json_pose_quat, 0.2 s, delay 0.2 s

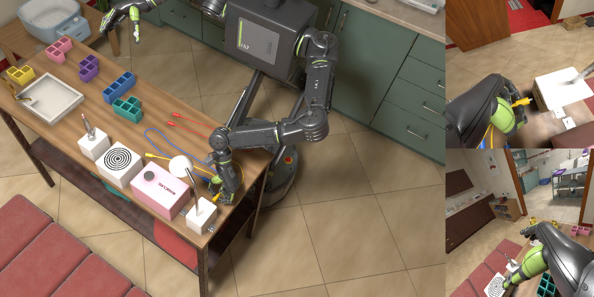R 454 -304 426, 78 21 -59, 29 -96 4, 96, tips 15 -12 123, 21 106 124, 4 106 125, -13 107 122, -28 104 102. L 585 153 34, 47 -23 -85, 0 -96 26, 2, tips 18 -34 106, 19 -58 108, 6 -45 64, -10 -43 57, -22 -42 52. Base. Camera 1119 494 1277, -48 -29 -83, -55 83 3
{"right": {"position": [0.454, -0.304, 0.426], "rotation": [0.049, -0.881, -0.141, -0.449], "gripper": 0.096, "thumb": [0.015, -0.012, 0.123], "index": [0.021, 0.106, 0.124], "middle": [0.004, 0.106, 0.125], "ring": [-0.013, 0.107, 0.122], "little": [-0.028, 0.104, 0.102]}, "left": {"position": [0.585, 0.153, 0.034], "rotation": [0.130, 0.962, 0.031, 0.240], "gripper": 0.002, "thumb": [0.018, -0.034, 0.106], "index": [0.019, -0.058, 0.108], "middle": [0.006, -0.045, 0.064], "ring": [-0.010, -0.043, 0.057], "little": [-0.022, -0.042, 0.052]}, "base": [0.000, 0.000, 0.000]}

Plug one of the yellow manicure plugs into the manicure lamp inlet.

{"right": {"rotation": [0.048, -0.881, -0.141, -0.450]}, "left": {"position": [0.594, 0.153, 0.031], "rotation": [0.130, 0.961, 0.031, 0.241], "gripper": 0.001, "thumb": [0.018, -0.039, 0.104], "index": [0.019, -0.053, 0.106], "ring": [-0.010, -0.043, 0.056]}}
